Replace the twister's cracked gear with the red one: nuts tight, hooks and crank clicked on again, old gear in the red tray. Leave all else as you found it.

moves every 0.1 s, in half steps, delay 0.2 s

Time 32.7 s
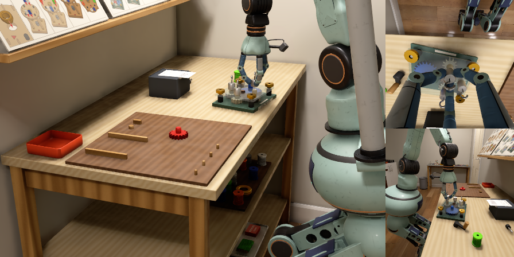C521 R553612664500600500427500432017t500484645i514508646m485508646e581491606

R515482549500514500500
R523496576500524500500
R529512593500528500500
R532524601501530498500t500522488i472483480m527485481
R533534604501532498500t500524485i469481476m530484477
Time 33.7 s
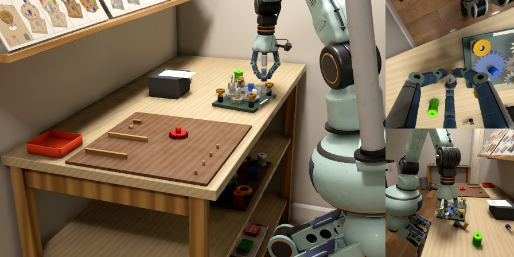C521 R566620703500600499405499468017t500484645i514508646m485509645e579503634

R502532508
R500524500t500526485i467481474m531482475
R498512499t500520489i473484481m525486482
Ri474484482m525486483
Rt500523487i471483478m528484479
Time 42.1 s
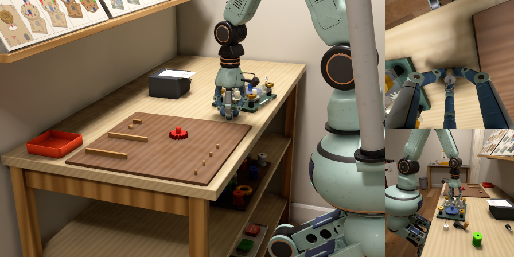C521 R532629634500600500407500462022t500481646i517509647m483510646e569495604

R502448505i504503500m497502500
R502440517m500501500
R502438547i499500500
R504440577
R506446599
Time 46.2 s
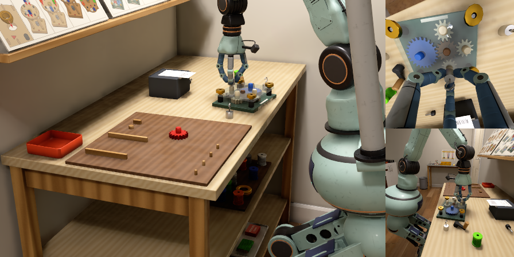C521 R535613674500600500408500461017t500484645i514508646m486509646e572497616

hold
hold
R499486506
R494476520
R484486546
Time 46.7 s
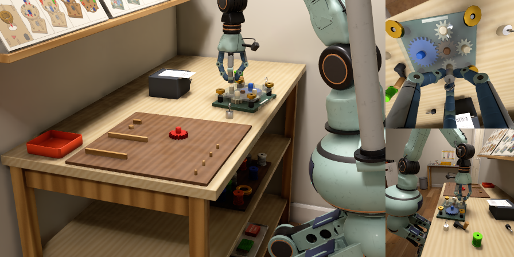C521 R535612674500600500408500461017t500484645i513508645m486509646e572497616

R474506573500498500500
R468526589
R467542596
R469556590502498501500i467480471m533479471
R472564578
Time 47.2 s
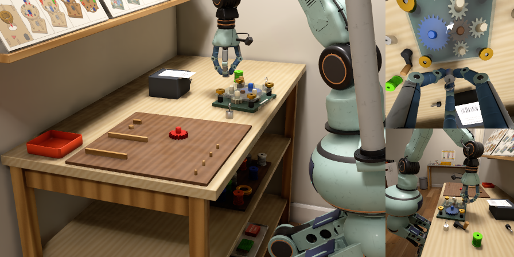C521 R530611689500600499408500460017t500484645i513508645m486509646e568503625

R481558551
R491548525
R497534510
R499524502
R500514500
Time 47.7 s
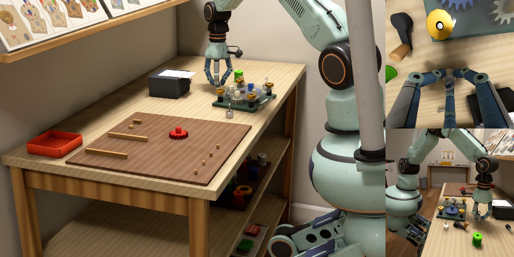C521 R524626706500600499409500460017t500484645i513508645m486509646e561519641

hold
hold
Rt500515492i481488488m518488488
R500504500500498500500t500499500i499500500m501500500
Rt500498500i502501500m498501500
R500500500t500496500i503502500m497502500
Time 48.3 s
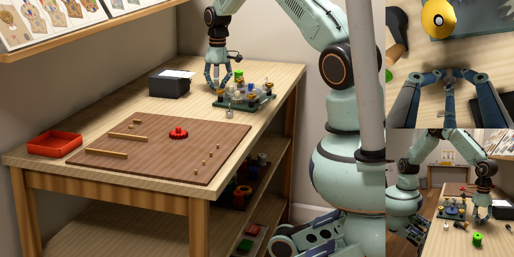C521 R524629707500600500409500460017t500483645i514508645m486509646e560521642

R500484500t500492500i508505500m492504500
R501462498500502500500t500490500i510505500m491505500
R504444497500522500500t500494501i507504501m494503501
R509442496500546500500
R518454492498576499500
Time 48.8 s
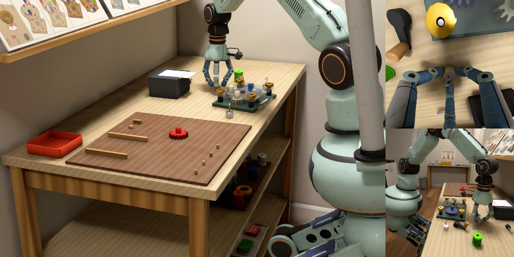C521 R524625706500600500409500459034t500474646i521512646m479513646e561519641

R525470486498598499500
R529478484500610500500
R533482481500612500500
R534486480500612500500
R534490480498612499500
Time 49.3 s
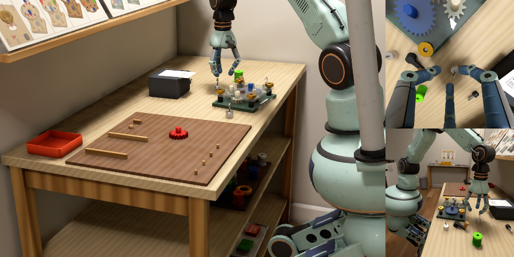C521 R529614704500600500406499533040t500472647i525514647m476514647e566511635

R535492482498612499500
R535494482501610498500
R536494481501612498500
R536496479500612500500
R536496481500610500500
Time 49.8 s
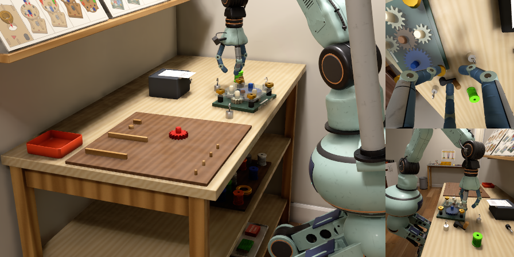C521 R539611698500600500484500599040t500472647i525514647m476514647e570505630

R536496481500612500500
R536498481500612500500
R536500481500612500500
R536500479500612500500
R536500481500610500500
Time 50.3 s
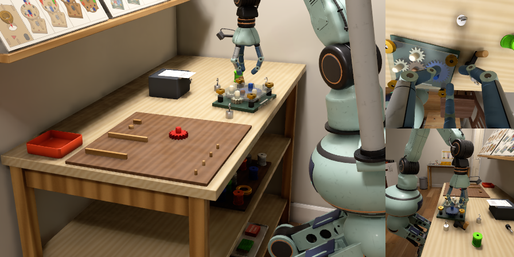C521 R549610692500600500579500561040t500472647i525514647m476514647e575500625

R536500481498610499500
R536500481498612499500
R536502479501612498500
R536502479501608498500
R536502481498586499500
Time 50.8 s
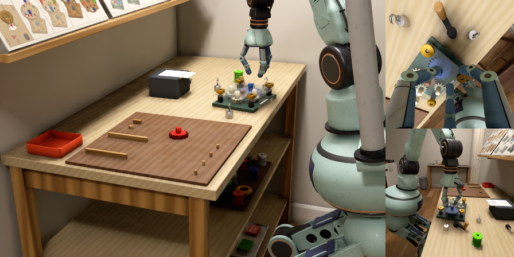C521 R559610687499600500592500460040t500472647i525514647m476514647e579496620

R532502483500562500500
R520502488500534500500
hold
hold
hold
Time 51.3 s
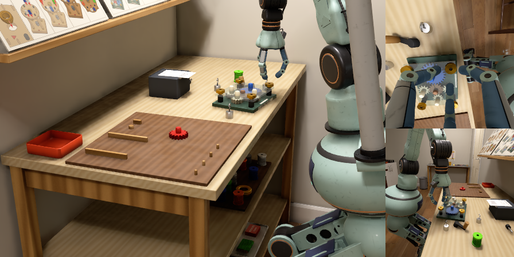C521 R567611682499600500543501410040t500472647i525514647m476514647e582493616

R502518501
R502534501
R500538500501500498500
R501530498
R501516498
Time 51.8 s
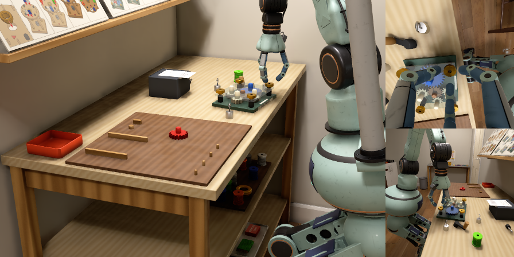C521 R567615682500600500543500410040t500472647i525514647m476514647e581495618

hold
hold
hold
R500500500500498500500t500505500i496497500m505497500
hold
R500500500500498500500t500505500i495497500m505497500
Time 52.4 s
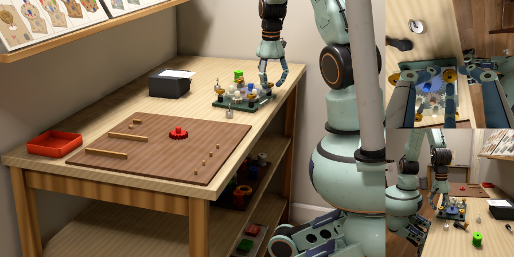C521 R567619682500600500543500410040t500472647i524514647m476514647e580496620

R500500500500498500500t500505500i495497500m505497500
R500500500500498500500t500505500i495497500m505497500
R500500500500496500500t500501500i495497500m501499500
R500500500500486500500t500504498i495497497m506496497
R500500500500472500500t500510495i488493493m513492493
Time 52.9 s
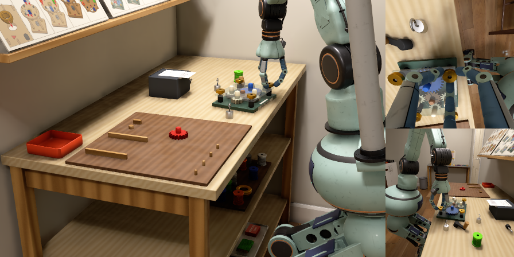C521 R567619682500600500545500411027t500479647i519511647m482511648e580496620

R499500502500436500500t500512495i486492492m516492492
R499500502498402499500i487492493
R500500500498388499500t500511495i487490493m516492492
R500500500499384502500t500512494i485489491m518491490
R500500500499384502500t500514494i483488490m520490489
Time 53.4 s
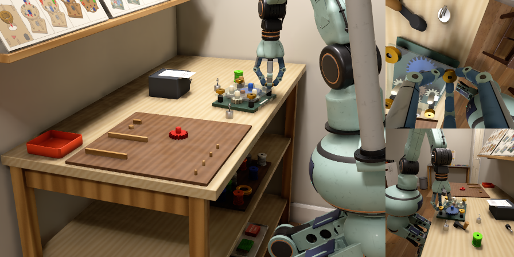C521 R567619682501600500587499451025t500480646i517511646m482510647e580496621

R500498500500384500500i482488490m520489489
R500498500500384500500t500514494i482489490
R500500500499382502500
R499498502497382501500
R499498502498384499500
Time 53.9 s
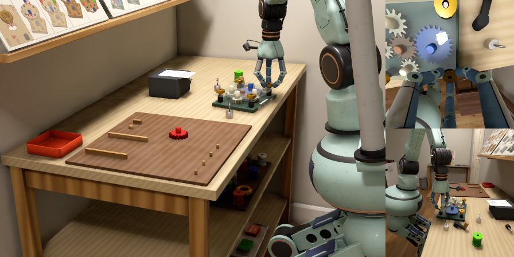C521 R567619682500600500582500557024t500480646i518510646m483510646e580496620

R500500500500384500500
R500498500500382500500
R500498500500382500500
R498500499500384500500
R500498500500382500500
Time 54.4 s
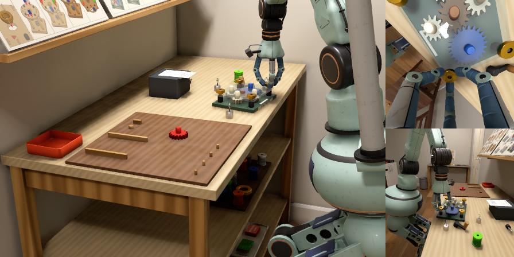C521 R567619682501600500485500599024t500480646i518509646m483510646e580496621

R500498500498382499500
R500500500498384499500
R500498500499384502500
R500498500499384502500
R500500500500384500500
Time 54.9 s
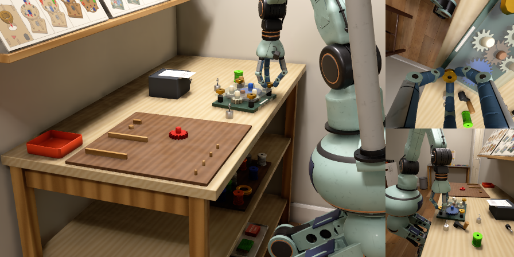C521 R567619682500600500404500530024t500480646i518509646m483510646e580496621

R500498500500384500500
R500498500500384500500
R500500500500382500500
R500498500500390500500
R500498500500432500500
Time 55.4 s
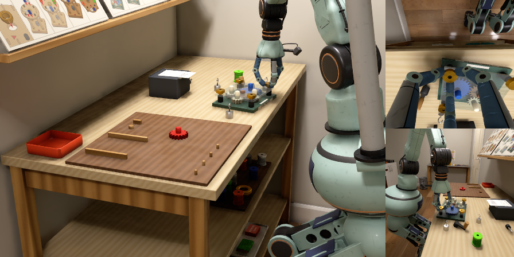C521 R567619682500600500431500428024t500480646i518509646m483510646e580496621

R500500500500476500500
hold
hold
Rt500511495i486493493m514491493
R500498500500504500500t500504499i495497498m505497498
R500498500500514500500t500499500i501500500m499500500
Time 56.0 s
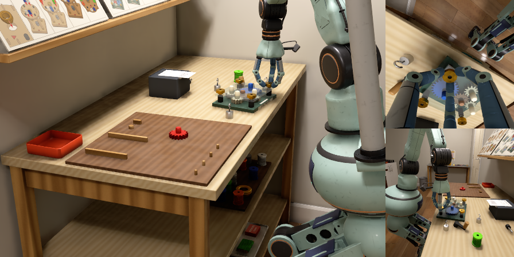C521 R567619682500600500466500406024t500480646i518509646m483510646e580496621

R500500500500530500500t500497500i502502500m497501500
R500500500500566500500t500495500i504503500m496502500
R500500500500600500500
R500500500501616498500m497502500
R500500500501616498500i501501500
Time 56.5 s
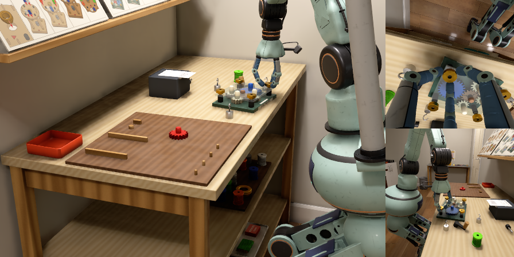C521 R567618682500600500433500425032t500476647i521511647m480512647e580496620

R500500500500616500500m498500500
R500500500500616500500
R500500500500618500500
R500500500500616500500
R500500500500616500500
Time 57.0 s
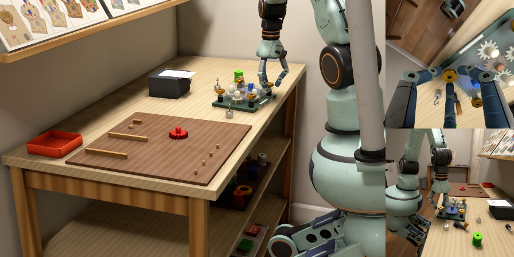C521 R567618682500600500404500527036t500474647i523513647m477513647e580496620

R500500500502618501500
R500500500503618499500
R500500500500616500500
R500500500500616500500
R500500500500618500500
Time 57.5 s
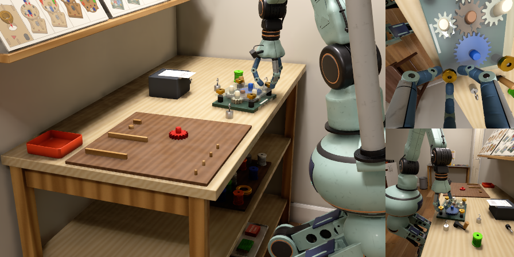C521 R567618682500600500482500598036t500474647i523513647m477513647e580496620

R500500500500616500500
R500500500500618500500
R500500500501616498500
R500500500503616499500
R500500500502618501500
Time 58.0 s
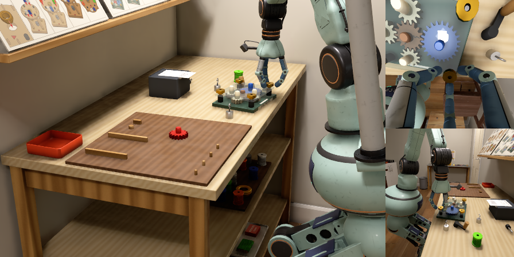C521 R567618682500600499581500559036t500474647i523513647m477513647e580496621

R500500500500618500500
R500500500500618500500
R500500500501618498500
R500500500501616498500
R500500500500608500500
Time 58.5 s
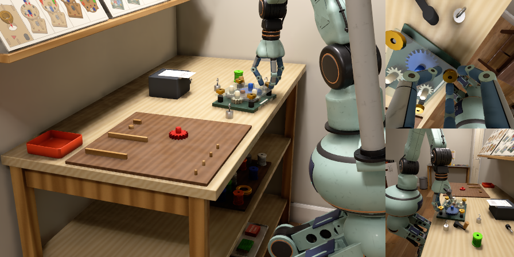C521 R567618682500600500588500453036t500474647i523513647m477513647e580496621

R500500500500568500500
R500500500500524500500
hold
hold
Rt500506500i495498500m505497500
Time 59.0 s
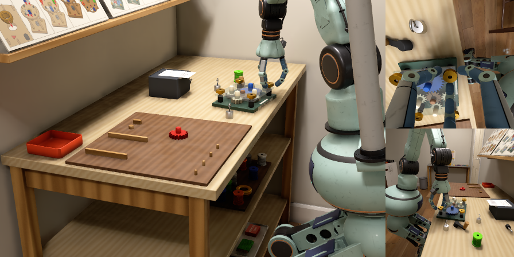C521 R567618682500600500543500410036t500474647i523513647m477513647e580496621

R500500500500498500500
R500500500500496500500t500506500i495498500m505497500
R500500500500494500500t500506500i495497500m505497500
R500500500500488500500t500502499i497498499m503498499
R500500500500472500500t500506497i492495496m508495496
R500500500500436500500t500510495i488492493m513493493
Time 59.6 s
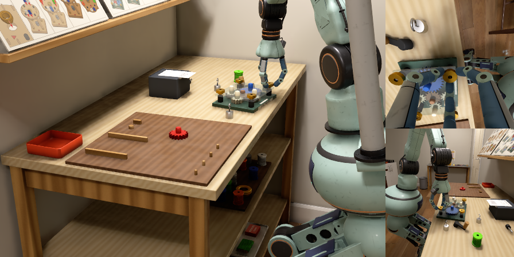C521 R567618682500600500546500411026t500480647i519511647m481511647e580496621

R500500500500402500500t500512495i487491493m515493492
R500500500500384500500t500511495
R500500500500382500500
R500498500500384500500
R500498500499384502500
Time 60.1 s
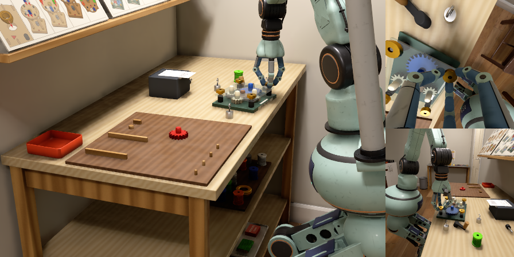C521 R567618682500600500592500460024t500481647i517511646m482509647e580496621

R500500500499384502500
R500500500500382500500
R500498500500384500500
R499498502498384499500
R499500502498382499500
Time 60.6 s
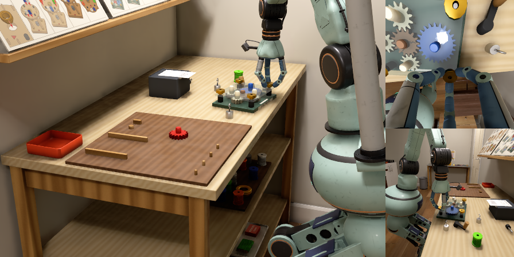C521 R567618682500600500576500565024t500481646i517511646m482509647e580496620

R499500502500382500500
R500498500499382502500
R500498500500380500500
R499500502500384500500i489490494m515495493
R499498502498384499500
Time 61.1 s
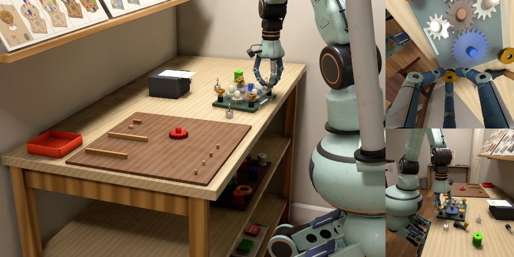C521 R567618682500600500475500597024t500481647i517511646m482509647e580496620

R499498502498382499500
R498500499500382500500
R498498499499386502500
R500498500500384500500
R500500500500382500500
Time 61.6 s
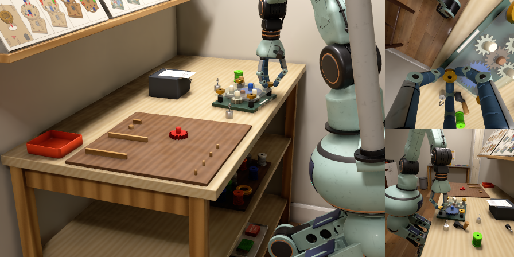C521 R567618682500600500402500519024t500480647i518509646m483510646e580496620

R498498499500382500500i487492493m513493493
R500498500498380499500
R500500500500388500500
R500500500500434500500
R500498500500478500500
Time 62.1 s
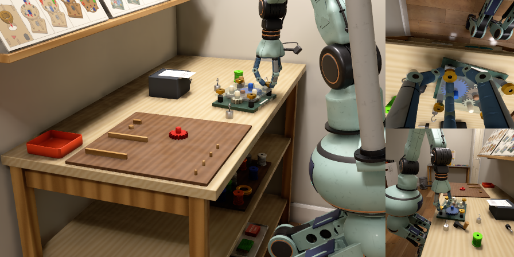C521 R567618682500600500440500420024t500480647i518510647m483510646e580496620

R500498500500496500500
hold
Rt500508496i490494495m510495495
R500500500500502500500t500503499i497498499m504498499
R500500500500504500500t500499500i501500500m499501500
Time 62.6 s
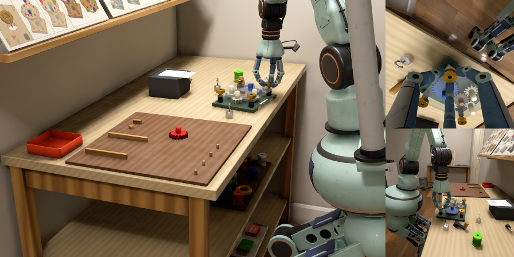C521 R567618682500600500466500406024t500480647i518510646m483510646e580496620

R500498500500514500500t500497500i503501500m497502500
R500500500500530500500t500495500i504502500m496502500
R500500500500566500500t500494500i504503500m496502500
R500500500500600500500t500496500
R500500500500612500500i501501500
